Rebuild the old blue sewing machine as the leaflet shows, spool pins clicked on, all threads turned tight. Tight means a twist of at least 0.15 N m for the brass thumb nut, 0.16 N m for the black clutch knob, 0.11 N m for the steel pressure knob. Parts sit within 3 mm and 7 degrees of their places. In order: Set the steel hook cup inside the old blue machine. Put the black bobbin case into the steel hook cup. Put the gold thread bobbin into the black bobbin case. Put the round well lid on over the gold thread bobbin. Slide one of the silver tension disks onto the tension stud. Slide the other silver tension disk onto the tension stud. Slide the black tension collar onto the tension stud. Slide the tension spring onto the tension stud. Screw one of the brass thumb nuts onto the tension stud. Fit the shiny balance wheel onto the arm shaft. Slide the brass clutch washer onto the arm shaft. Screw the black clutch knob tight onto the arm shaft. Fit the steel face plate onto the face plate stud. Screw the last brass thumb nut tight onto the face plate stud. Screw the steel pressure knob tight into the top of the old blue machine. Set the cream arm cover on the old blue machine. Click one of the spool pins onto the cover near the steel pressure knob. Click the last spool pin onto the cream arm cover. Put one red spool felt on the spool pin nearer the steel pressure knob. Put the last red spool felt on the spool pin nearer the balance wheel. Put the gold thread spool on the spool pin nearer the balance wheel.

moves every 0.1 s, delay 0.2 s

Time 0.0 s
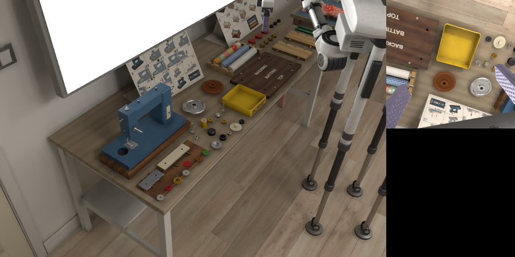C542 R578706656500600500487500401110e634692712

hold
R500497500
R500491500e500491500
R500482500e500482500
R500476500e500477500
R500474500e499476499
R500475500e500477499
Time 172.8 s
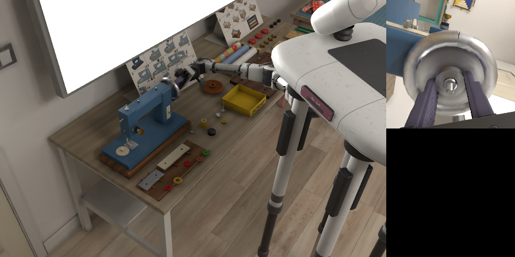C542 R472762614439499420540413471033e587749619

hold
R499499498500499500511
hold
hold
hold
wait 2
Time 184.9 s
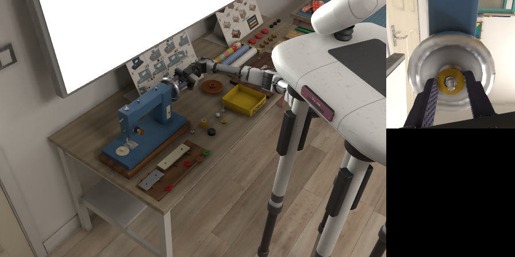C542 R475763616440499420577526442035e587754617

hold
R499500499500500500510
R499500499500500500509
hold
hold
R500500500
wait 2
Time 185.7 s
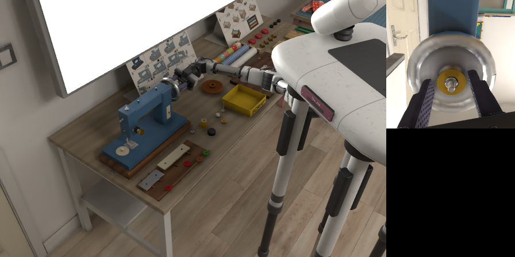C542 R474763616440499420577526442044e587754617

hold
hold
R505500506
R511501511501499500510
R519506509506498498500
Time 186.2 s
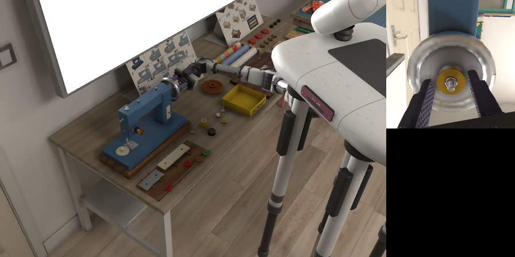C542 R474763616440499420577526442044e587754617

R524511502511496496500
R525513496515495496500
R523513493517495496500
R521513492517495496500
R519513492517495496500
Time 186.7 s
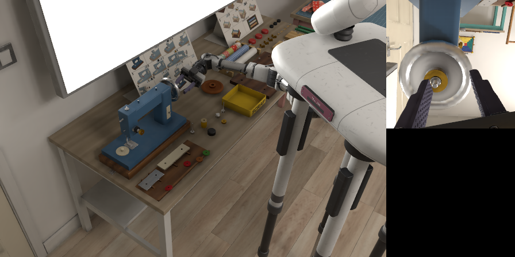C542 R484766618444514418581530450054e594751620

R517512492518495496500
R516511492518495496500
R515511492517495497500
R514511492517495497500
R513511493517494496500
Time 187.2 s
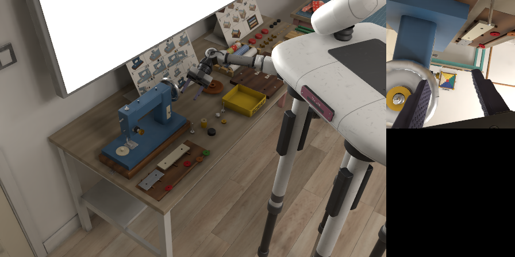C542 R494773614453544423587538468054e604742623

R513510493517494496500
R513510493517494496500
R513510493517494495500
R512510493517494495500
R512510493516494495500
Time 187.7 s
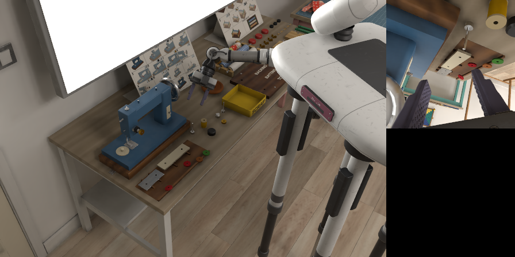C542 R501779610464569437592539490054e610732624

R513510493516493495500
R513511492516493495500
R513511492516493494500
R513511492516493494500
R513512491516493494500e491480499
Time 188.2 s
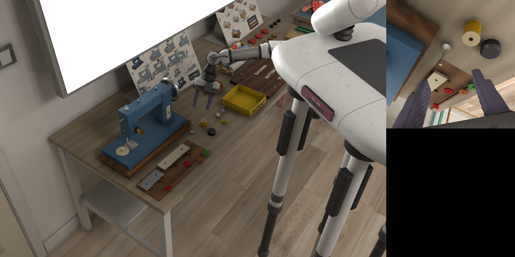C542 R508785606478588458595530512054e611719625

R514513489515492493500
R515514489515492493500
R515516489515493493500
R514519489513494494500
R512519490511495496500
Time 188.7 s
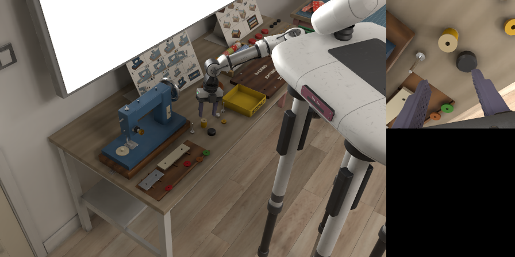C542 R516792601493598484594512532054e605708624

R507512495506497498500
R502504498502499499500
hold
R500500500
hold
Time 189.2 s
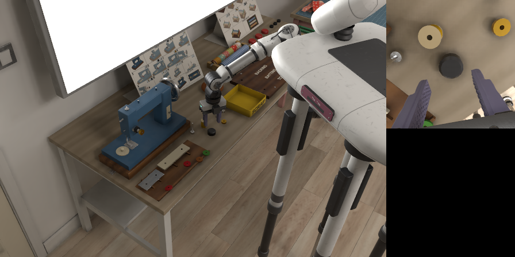C542 R521799597500600499592500539054e599704623

R500507500
R500519500
R500526499
R500526499
R501522500
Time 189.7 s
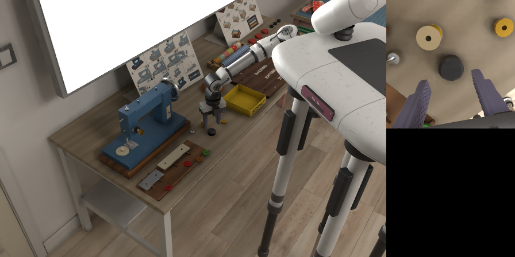C542 R521803597500600499592500539054e598706624

R501516501
R500509500
hold
R500501500
R500500500501500500495
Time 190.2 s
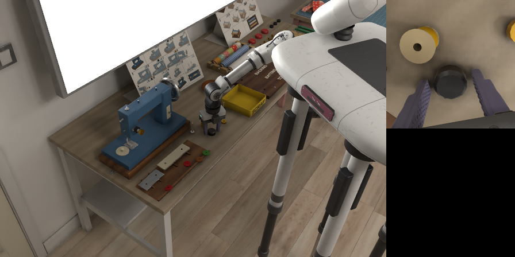C542 R521813597500600499592500539054e596712624

hold
R500500500500500500500
hold
R500500500500500500495
hold
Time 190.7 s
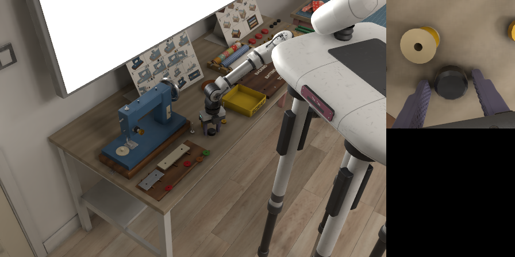C542 R521813597500600500592500539049e596712624

R500500500500500500495
hold
R500500500500500500495
hold
hold
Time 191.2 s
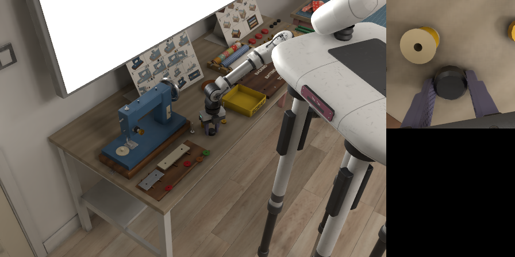C542 R521813597500600500592500539040e596712624

hold
hold
R500492500
R500483500500499501500
R501480502501495504500
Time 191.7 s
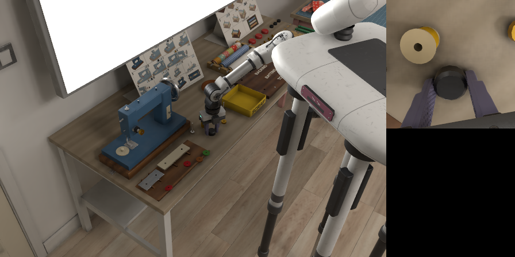C542 R521813597500600500592500539039e596712624

R501482503502490507500
R502486504502486509500
R502489504502485510500
R502491505503484510500
R502492504503484510500
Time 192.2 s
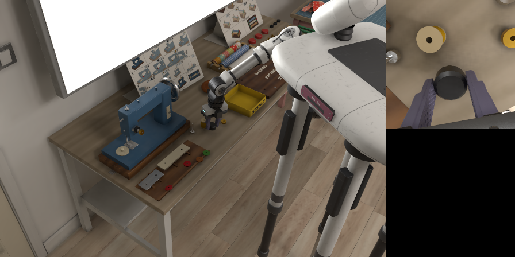C542 R521805598491600502586507551039e603707624

R503492503502484510500
R503492503501484509500
R502493503502484509500
R502493502502484509500
R502493502501484509500
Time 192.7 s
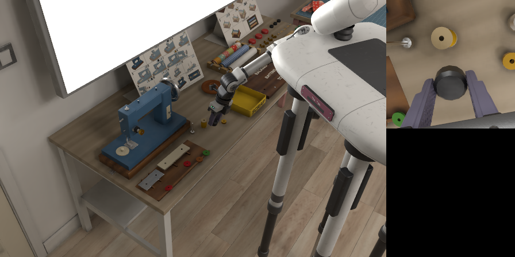C542 R523800600473596500564518574039e617705623

R502492503501484510500
R501493503501484510500
R500493503501484509500
R499493504500484509500
R500492505500484510500
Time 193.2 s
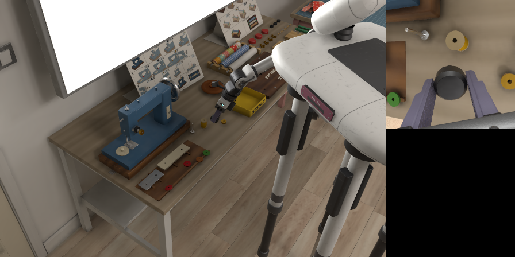C542 R524796602457590492535525590039e630706620

R500492505500484510500
R499492505500484510500
R498493505499484510500
R498492506498484511500
R498491506498484511500
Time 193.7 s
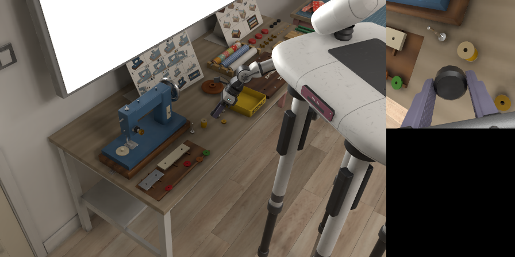C542 R523792604446581478503528596039e640714617

R498491507498485511500
R497490509497485511500
R496489510496486512500
R495487511495486512500
R494485513494487512500
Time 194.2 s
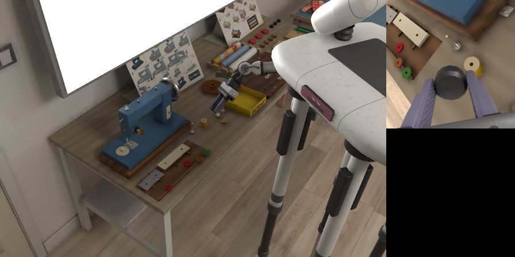C542 R522787608440568458470530591039e645734614

R490483516492488512500
R486482518491489512500
R478482520490490512500
R472482522489492512500
R464484521488494512500
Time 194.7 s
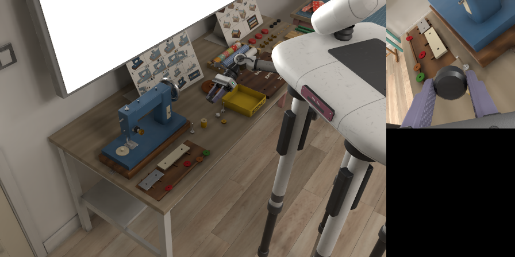C542 R518778616439547436443530576039e635748615

R459485519488496513500
R454485515488497514500
R453485512488498514500
R457489506490498511500
R465493500493499509500
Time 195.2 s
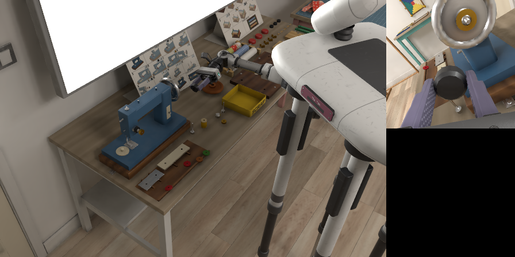C542 R498769626440516422427530562039e606755618

R479496498
R493499499499501501500
hold
hold
hold
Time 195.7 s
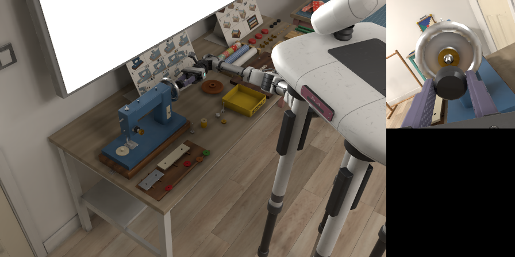C542 R483765627440500420422526557039e588756616

hold
hold
hold
hold
hold
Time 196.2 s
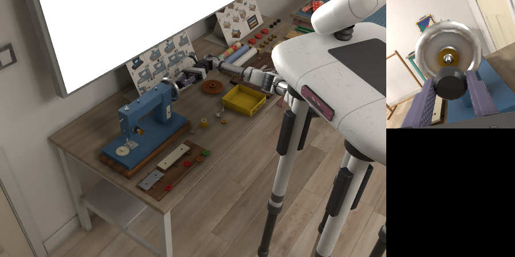C542 R484765627440500420423526558039e588756616

hold
R492494492
R485490485
R486492484
R490497488
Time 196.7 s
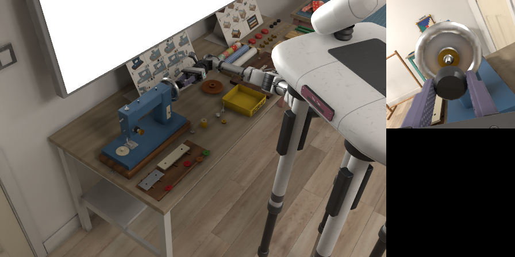C542 R482765626440500420423526558039e588756616

R494499492
R496500494
hold
hold
hold
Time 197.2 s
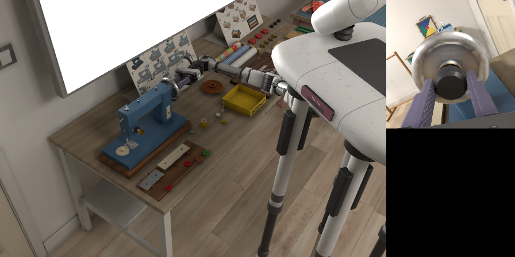C542 R477762620440500420423526558039e587757616

hold
R498500497
R496500495
R497500496500499500500
hold
